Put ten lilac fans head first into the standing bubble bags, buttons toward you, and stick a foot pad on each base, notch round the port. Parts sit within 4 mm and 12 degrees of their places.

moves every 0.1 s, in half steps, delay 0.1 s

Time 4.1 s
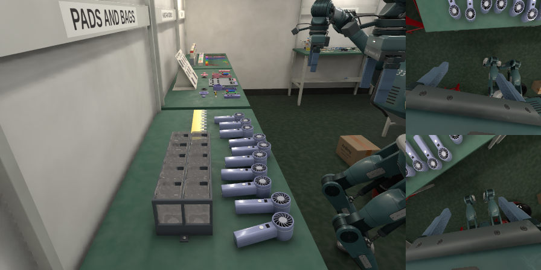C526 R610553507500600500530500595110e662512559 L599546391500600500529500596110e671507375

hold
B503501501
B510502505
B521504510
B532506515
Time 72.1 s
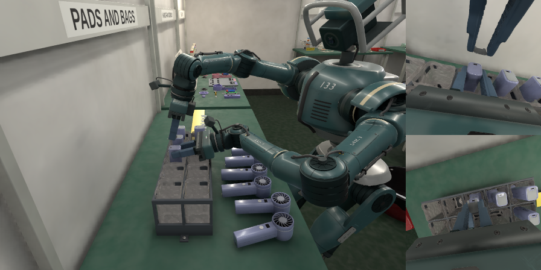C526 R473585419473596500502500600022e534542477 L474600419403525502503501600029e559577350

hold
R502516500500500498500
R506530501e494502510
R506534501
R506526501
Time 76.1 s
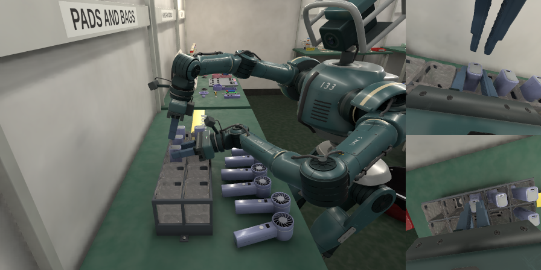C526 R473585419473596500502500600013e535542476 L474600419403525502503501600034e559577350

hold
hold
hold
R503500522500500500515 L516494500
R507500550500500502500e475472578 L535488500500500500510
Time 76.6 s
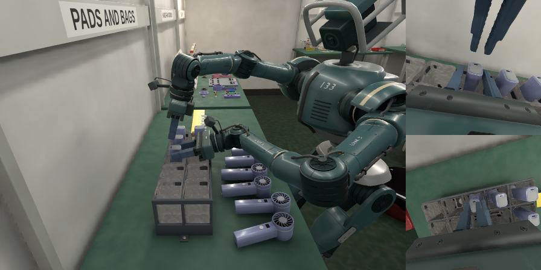C526 R473585420474596500501500600016e534541479 L475599419403525502503501600042e560577350

R511498582e473462613 L549484501
R517500599500500502500 L558482503499500496500
R519500609501500504500 L569486505499500486500e509480486
R519502609501500504500 L578490511499500476500e504472489
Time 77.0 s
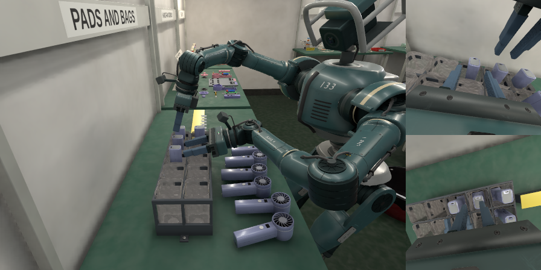C526 R476585437471596500502500600028e530536498 L486596419404527502503501600052e562576347

R519500609 L583494512499502469500e503472493
R518500607500500502500 L579500515499502467500e498472498
R518500607 L569504513499500467500
R519504609500500502500 L555510514498500466500
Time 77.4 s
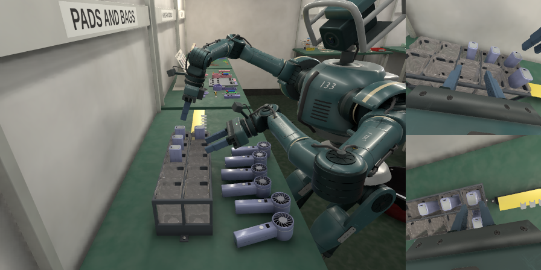C526 R480585460469595500502500600028e531532523 L503595422412547503504502600052e563570345

R517508609500500502500e535508601 L539518516498502466500
R518514605500500502500e540512593 L526522515499502467500
R517522603e541520589 L515526513499500467500
R518530605e544528586 L511528514499500467500
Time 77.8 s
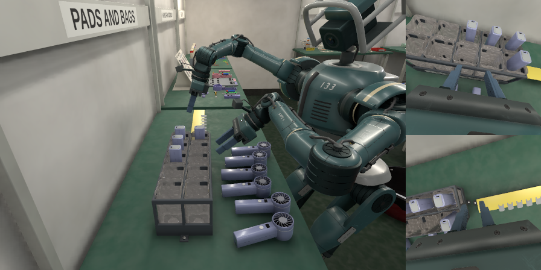C526 R485588486467594500502501600028e541536550 L511600425428570502505502600052e559567349

R517536603500500502500e550534583 L509530514499502467500
R519542600e555538580 L511530514501502467500
R519542598 L511528514501502467500
R519542598 L511528514499502467500
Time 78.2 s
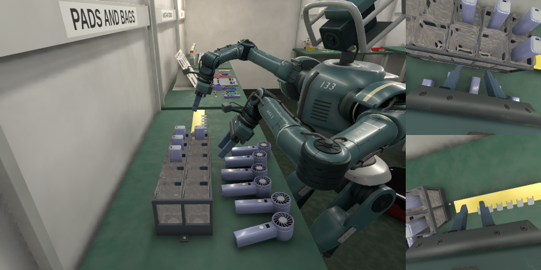C526 R488596505466594500501501600028e550541564 L513606427444583502506501600052e557567352

R519544600 L511528514499500467500
R519542598 L511526514499500467500
R519542600 L511526514499502467500
R519542598 L511526514499502467500
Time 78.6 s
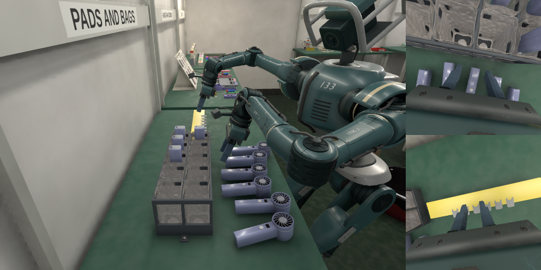C526 R493605527466594500501501600028e564552577 L515611430466594501507501600052e554569356

R519542598 L513524511499502469500
R517540593500500502500 L511522512500502471500
R515532573 L508516508499500478500e490500519
R510520551 L506512507498500484500
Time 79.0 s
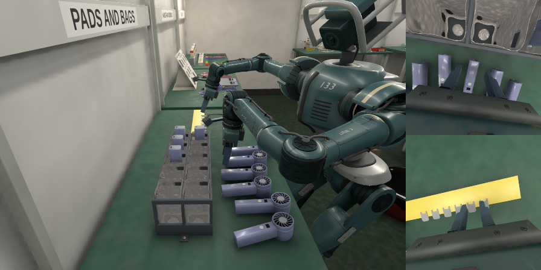C526 R497614548465594500501501600028e581563585 L518617433490599501508500600052e551571363

R504510528
hold
hold
hold
L500500500
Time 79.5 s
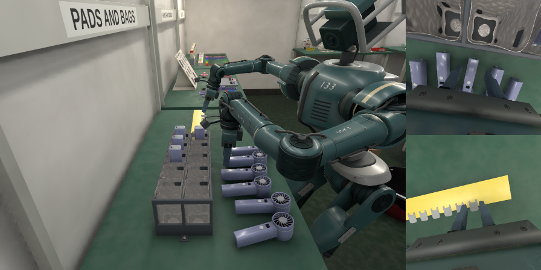C526 R498616552466594500501500600028e584564586 L518618433493600500509501600052e550571364

R500502500 L500504500
R502512500 L500524500
R504522499 L500546500
R504524499500502500500 L500562498
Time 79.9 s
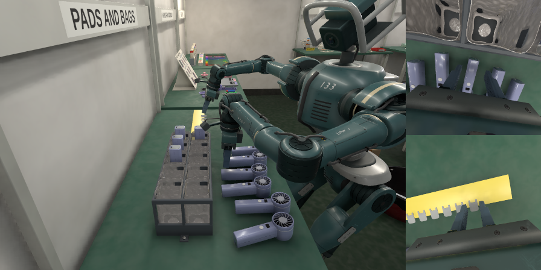C526 R498617552466594500501500600028e584564586 L518621433493600500509501600052e550572364

R502520500 L500568498
R500518500 L500556500
R500516500 L500540500
L500520500
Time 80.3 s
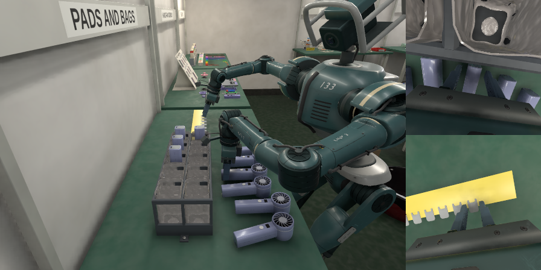C526 R498622552466594501502500600028e584564586 L518634433493600500509501600052e552579364

hold
hold
R500500500500500500488 L500498500500500500468
hold
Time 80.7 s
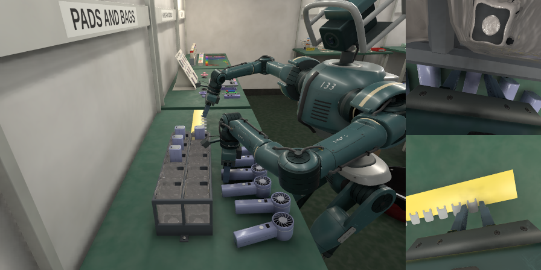C526 R499622552466594501502500600028e584564586 L518635433493600500509501600052e552580364

hold
hold
hold
hold
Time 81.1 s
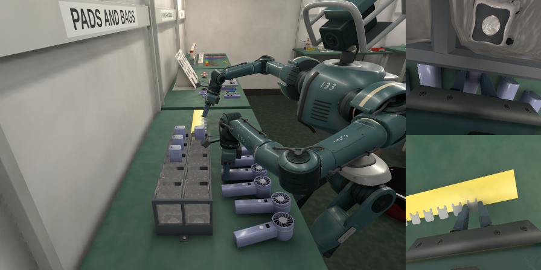C526 R499622552466594501502500600022e584564586 L518635433493600500509501600030e552580364

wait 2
R500488502 L502482502500500508500
R502478500 L502460502502498516500
R504470489500498500500 L502436500501498524500
R501470477502496500500 L500420500501498531500e503458479
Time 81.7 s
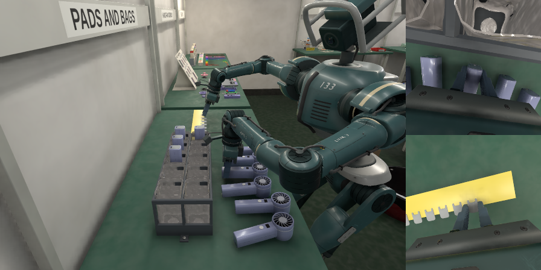C526 R499620552466594501502500600022e584564586 L518631433487599501508501600029e552578362

R499470461502494498500 L498412500500500537500e502452483
R500472445500490498500 L496416501500500537500e502458489
R500472436500490498500e467476489 L492418502502498534500e500462490
R497472435500490498500 L489420505502498534500e501462494
